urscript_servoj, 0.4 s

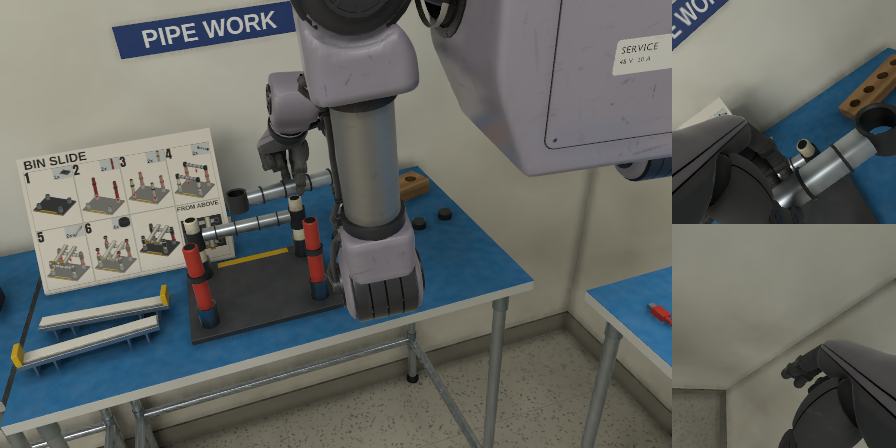R joints 26 0 90 153 85 -159, 606 -245 1098, -6 -19 -98, 86 -50 4, 96, tips 15 -12 123, 26 105 124, 5 106 125, -16 106 122, -40 102 103. L joints 1 -3 120 -11 -85 10, 456 284 1103, 0 0 -100, -97 -24 0, 22, tips 15 -29 124, 22 -66 125, 5 -66 125, -12 -43 56, -28 -40 51. Torso joints 680. Base. Camera -434 291 1558, 85 -7 -53, -13 -99 -9
servoj([0.4517, 0.0025, 1.5727, 2.6677, 1.4811, -2.7670]) # right
rq_move(0) # right
set_thumb([0.015, -0.012, 0.123]) # right
set_index([0.026, 0.105, 0.124]) # right
set_middle([0.005, 0.106, 0.125]) # right
set_ring([-0.016, 0.106, 0.122]) # right
set_little([-0.040, 0.102, 0.103]) # right
servoj([0.0190, -0.0548, 2.0919, -0.1859, -1.4773, 0.1815]) # left
rq_move(197) # left
set_thumb([0.015, -0.029, 0.124]) # left
set_index([0.022, -0.066, 0.125]) # left
set_middle([0.005, -0.066, 0.125]) # left
set_ring([-0.012, -0.043, 0.056]) # left
set_little([-0.028, -0.040, 0.051]) # left
set_torso([0.680])
set_base([0.000, 0.000, 0.0000])

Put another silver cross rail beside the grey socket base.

servoj([0.4534, 0.0045, 1.5711, 2.6672, 1.4805, -2.7677]) # right
servoj([0.0206, -0.0585, 2.0919, -0.1871, -1.4774, 0.1806]) # left
rq_move(236) # left
set_thumb([0.018, -0.054, 0.115]) # left
set_index([0.021, -0.052, 0.121]) # left
set_middle([0.005, -0.052, 0.119]) # left
set_little([-0.027, -0.040, 0.051]) # left
set_base([-0.048, 0.091, -0.0516])
